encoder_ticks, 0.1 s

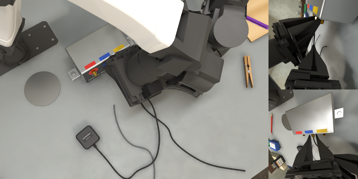R joints 41 24 100 80 97 46, 231 -138 48, -22 -36 -91, 1 93 -37, 17. L joints 43 29 134 -54 54 75, 296 -104 47, 16 -95 -27, 2 27 -96, 0. Camera 459 -214 647, -26 14 -96, 54 84 -2
2516,2317,3185,2961,3155,2568,17,2539,2376,3578,1430,2667,2901,0

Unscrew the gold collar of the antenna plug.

2531,2344,3161,2990,3179,2596,17,2539,2376,3578,1430,2667,2901,0
